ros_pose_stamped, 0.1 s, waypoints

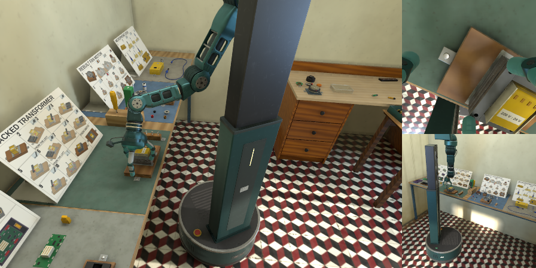R 0 456 873, 0 1 -100, 87 -50 0, 105, tips 0 -70 153, 49 28 153, -49 28 153. Base. Camera -741 539 1573, 71 -36 -61, -42 -91 4
pose: {position: {x: 0.0002, y: 0.4559, z: 0.8726}, orientation: {x: -0.865, y: -0.501, z: -0.004, w: 0.003}}
gripper: {position: 0.1051}
thumb: {thumb_x: 0.0000, thumb_y: -0.0696, thumb_z: 0.1526}
index: {index_x: 0.0489, index_y: 0.0283, index_z: 0.1530}
middle: {middle_x: -0.0489, middle_y: 0.0282, middle_z: 0.1528}
base: {forward: 0.0000, left: 0.0000, turn_left: 0.000}

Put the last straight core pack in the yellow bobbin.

pose: {position: {x: 0.0000, y: 0.4559, z: 0.8728}, orientation: {x: -0.863, y: -0.505, z: -0.001, w: 0.002}}
gripper: {position: 0.1086}
thumb: {thumb_x: 0.0000, thumb_y: -0.0716, thumb_z: 0.1526}
index: {index_x: 0.0509, index_y: 0.0293, index_z: 0.1530}
middle: {middle_x: -0.0509, middle_y: 0.0292, middle_z: 0.1528}
base: {forward: -0.0008, left: 0.0000, turn_left: 0.000}
